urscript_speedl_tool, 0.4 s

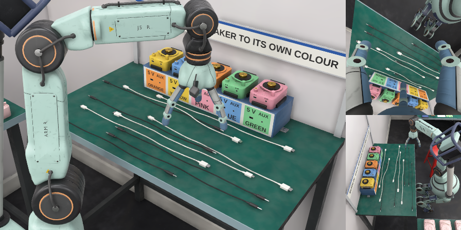R 61 586 909, 0 100 0, -80 0 60, 142, tips 0 -82 147, 71 41 147, -71 41 147. Base. Camera 828, 0 54 84, 100 -1 0

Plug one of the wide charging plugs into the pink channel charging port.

speedl(in_tool([0.003, 0.000, 0.036, 0.00, 0.00, 0.00]), a=5)
rq_move(0)
set_thumb([0.000, 0.000, 0.000])
set_index([0.000, 0.000, 0.000])
set_middle([0.000, 0.000, 0.000])
set_base([0.000, 0.000, 0.000])
